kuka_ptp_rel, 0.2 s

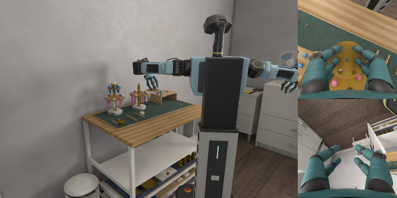R joints -43 78 54 74 -82 82 37, 401 -626 216, 37 18 -91, -45 90 0, 34, tips 18 -25 131, 19 25 131, -19 25 131, -19 -25 131. L joints 78 76 -77 82 111 -98 -13, 430 410 212, -17 -39 -91, -93 35 3, 30, tips 19 23 131, 19 -23 131, -19 -29 132, -19 29 132. Torso joints 735. Base. Camera -1276 296 606, 96 9 -28, 9 -100 0

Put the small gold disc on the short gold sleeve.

R: GRIP(33.4)
L: PTP_REL {A1 3.36, A2 -1.04, A3 2.49, A4 -9.28, A5 -2.10, A6 -2.71, A7 3.02}
L: GRIP(30.4)
L: SET_middle({middle_x 0.0, middle_y 2.0, middle_z -1.2})
L: SET_ring({ring_x 0.0, ring_y -2.0, ring_z -1.2})
